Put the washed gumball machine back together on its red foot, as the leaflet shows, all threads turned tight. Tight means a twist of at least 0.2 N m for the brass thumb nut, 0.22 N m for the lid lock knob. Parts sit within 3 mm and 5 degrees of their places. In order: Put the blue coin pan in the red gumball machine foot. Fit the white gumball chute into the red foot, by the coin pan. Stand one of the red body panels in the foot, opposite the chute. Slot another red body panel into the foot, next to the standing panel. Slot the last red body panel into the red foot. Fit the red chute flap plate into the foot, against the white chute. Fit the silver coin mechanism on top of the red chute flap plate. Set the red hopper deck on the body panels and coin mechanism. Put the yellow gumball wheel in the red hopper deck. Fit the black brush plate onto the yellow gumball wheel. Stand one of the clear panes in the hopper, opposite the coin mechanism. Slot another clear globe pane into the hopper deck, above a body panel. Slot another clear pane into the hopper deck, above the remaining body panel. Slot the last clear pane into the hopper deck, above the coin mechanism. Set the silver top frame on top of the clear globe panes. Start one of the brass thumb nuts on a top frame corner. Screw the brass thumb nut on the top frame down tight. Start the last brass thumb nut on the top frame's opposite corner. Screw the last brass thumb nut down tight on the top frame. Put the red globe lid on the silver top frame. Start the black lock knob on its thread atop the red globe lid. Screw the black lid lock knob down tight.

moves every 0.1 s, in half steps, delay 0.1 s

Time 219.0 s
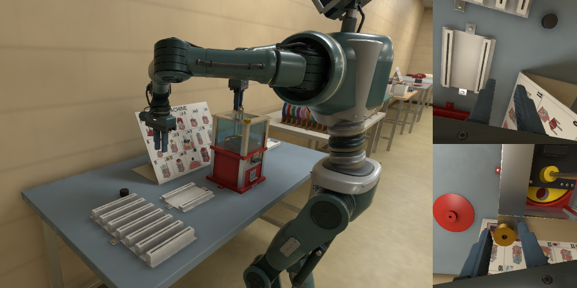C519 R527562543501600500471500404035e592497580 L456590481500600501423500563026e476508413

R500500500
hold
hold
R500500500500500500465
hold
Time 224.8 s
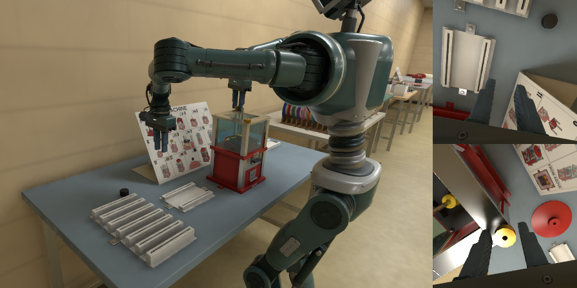C519 R527562543501600501442500581036e591491578 L456590481500600501423500563026e476508413

R498500501498382501500e503508503
R500500500499382498500
R500498500499382498500
R500500500500382500500
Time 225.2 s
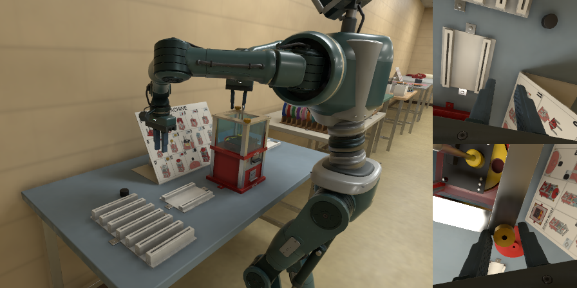C519 R527563544501600500400501508036e591493579 L456590481500600501423500563026e476508413

R500502500498382501500
R502500499499380498500e501504502
R500500500499380498500
R500500500500390500500
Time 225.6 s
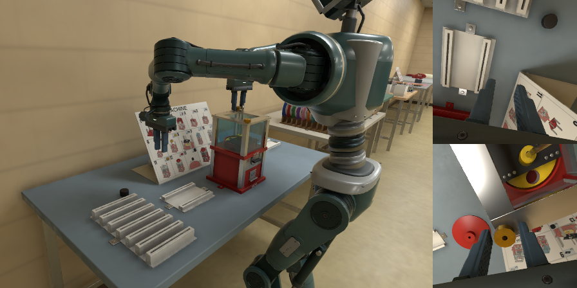C519 R527563544501600500430501428036e592496580 L456590481500600501423500563026e476508413

R500500500500430500500
R500500500
R500500500500496500500
hold
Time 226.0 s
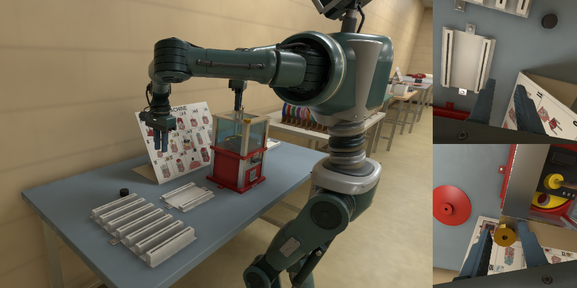C519 R527562543501600500476500403036e592497580 L456590481500600501423500563026e476508413

R500500500500500500464
hold
hold
hold
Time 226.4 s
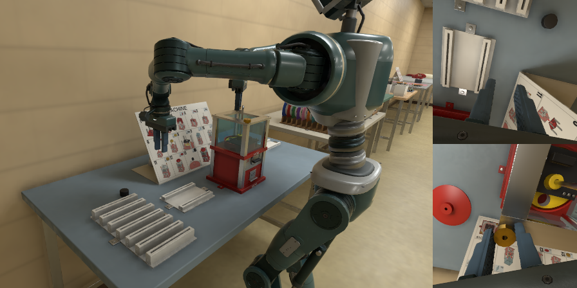C519 R527563544501600500476500403026e592497580 L456590481500600501423500563026e476508413

R500500500500508500500
R500500500500548500500
R500502500500590500500
R500502500500610500500e496486495
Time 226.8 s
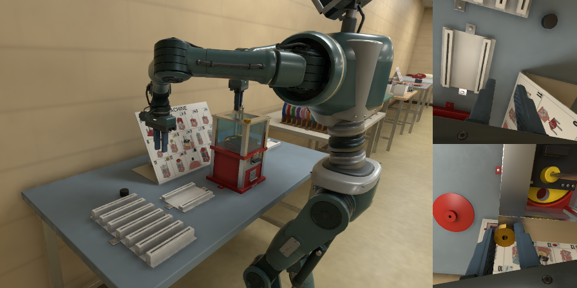C519 R527563544501600500454501411026e592497580 L456590481500600501423500563026e476508413

R500502500501614502500
R500502500503616500500
R500502500500616500500
R500502500500614500500
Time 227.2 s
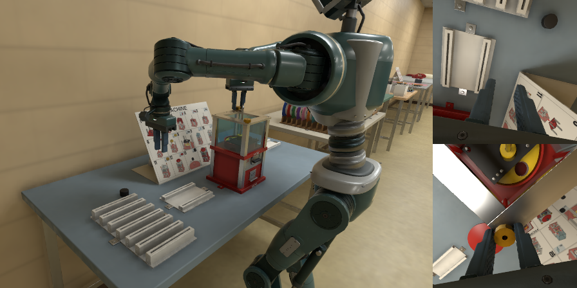C519 R527563544501600500403501475026e591494580 L456590481500600501423500563026e476508413

R500502500500614500500e499484496
R500502500500616500500
R500502500502616499500
R500500500502614499500
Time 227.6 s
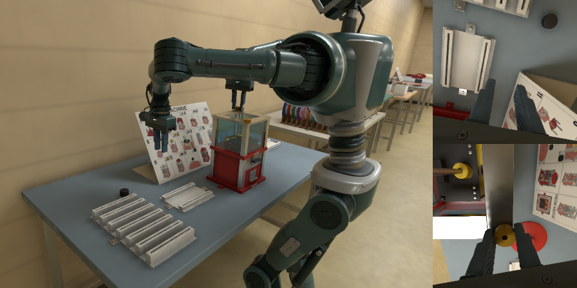C519 R527563544502600500417501555026e591492579 L456590481500600501423500563026e476508413

R500500500501616502500
R500500500501616502500
R500500500500616500500e498482494
R500500500500616500500
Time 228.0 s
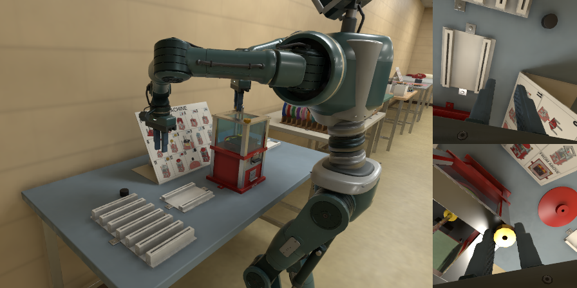C519 R527563544502600500485500599027e591490578 L456590481500600501423500563026e476508413

R500500500503616500500
R500500500502618499500
R499500498500616500500e498480491
R500500500501616502500
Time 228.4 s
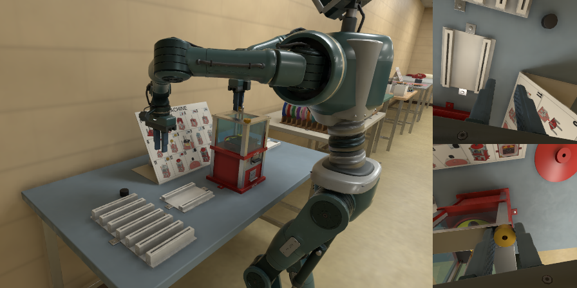C519 R527563544502600499565499576027e591487577 L456590481500600501423500563026e476508413

R502500499503608500500
R500500500502570499500
R498500501500528500500
hold
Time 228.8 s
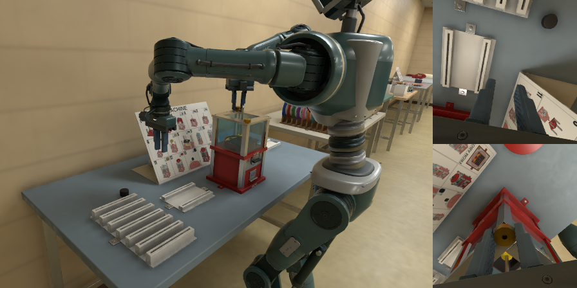C519 R527563543501600500597499525026e590483575 L456590481500600501423500563026e476508413

hold
R498500501500544500500
R498500501500588500500
R500500500500606500500
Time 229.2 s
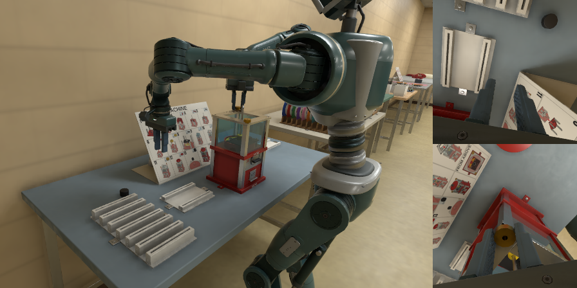C519 R527563544501600499600499503026e590483575 L456590481500600501423500563026e476508413

R500500497500600500500e494478487
R499500498500564500500
R500500500502526499500
hold
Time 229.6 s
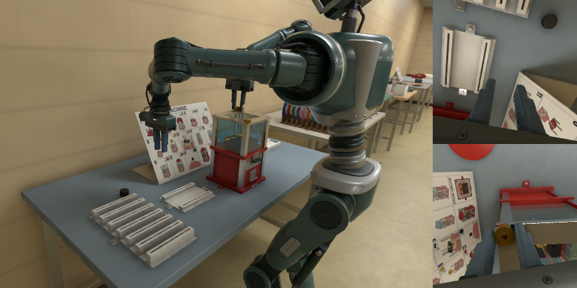C519 R527563543501600500586499449026e590479573 L456590481500600501423500563026e476508413

hold
R500500500500500500510
R500500500500500500509
hold
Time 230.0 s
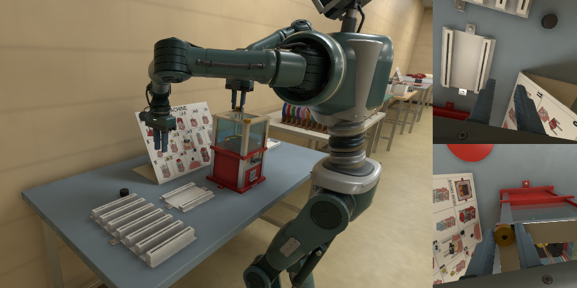C519 R527563543501600500586499448031e590479573 L456590481500600501423500563026e476508413

hold
R500500500500492500500
R500500500500454500500
R501500502500414500500
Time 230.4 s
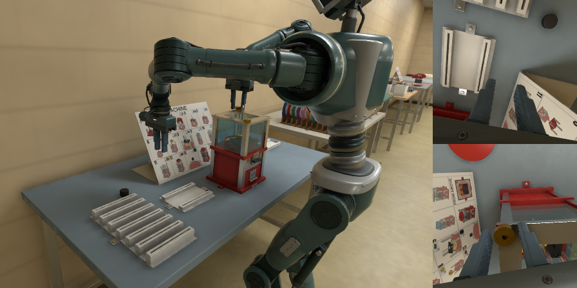C519 R527563543501600500589499454035e590479573 L456590481500600501423500563026e476508413

R501500502500392500500
R500500500502388499500
R500500500502386499500
R498500501500386500500e502512506
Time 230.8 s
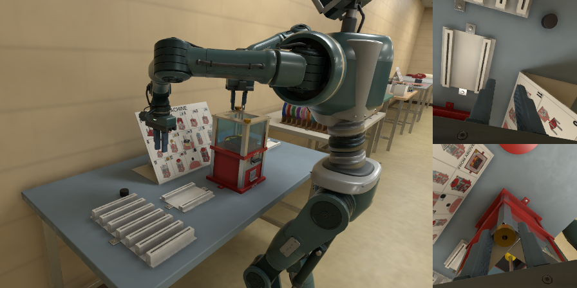C519 R527563543501600501596498529035e590483575 L456590481500600501423500563026e476508413

R498500501500388500500
R500500500500388500500
R500500500500388500500
R500500500501388502500
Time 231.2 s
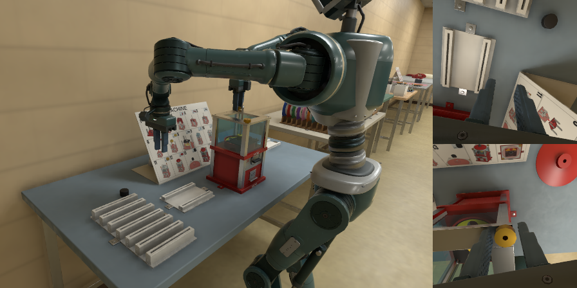C519 R527563544500600501543499590035e591486577 L456590481500600501423500563026e476508413

R500500500503388500500
R500500500502386499500e504508505
R500502500502386499500
R500500500500396500500
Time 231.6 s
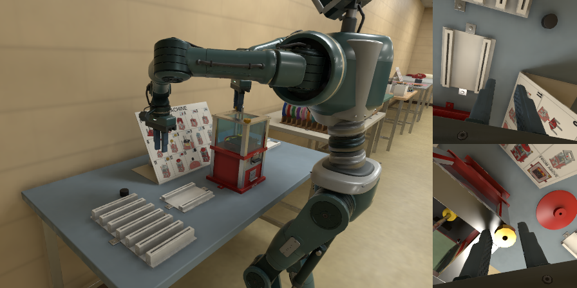C519 R527563544499600501462499592035e592489578 L456590481500600501423500563026e476508413

R500500500500434500500
hold
R500500500500496500500
hold
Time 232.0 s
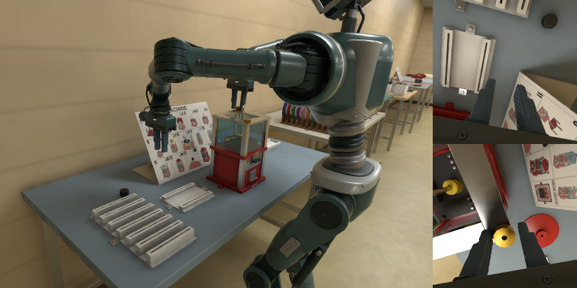C519 R527563544499600501429499570035e592491579 L456590481500600501423500563026e476508413

hold
R500500500500500500465
hold
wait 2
R500500500500508500500
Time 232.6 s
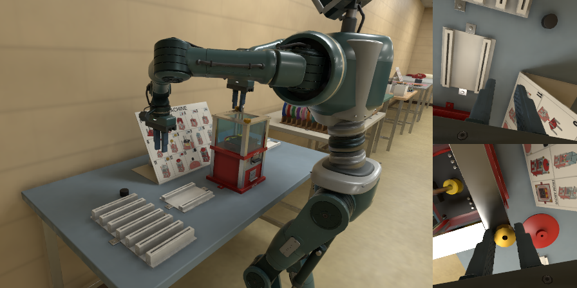C519 R527563544499600501429499570026e592491579 L456590481500600501423500563026e476508413

R500500500500546500500
R500500500500590500500e495488494
R500500500498612501500
R500500500498616501500e496482493
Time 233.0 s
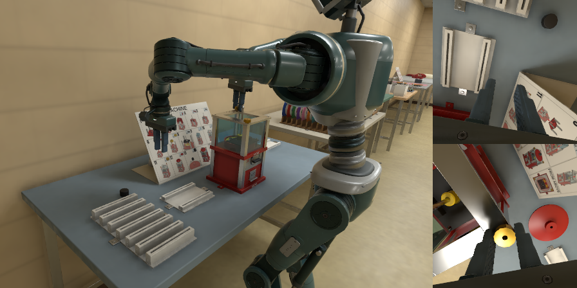C519 R527563544500600501455499589026e592490579 L456590481500600501423500563026e476508413

R500500500500616500500
R500500500500616500500
R500500500500616500500
R500500500500616500500
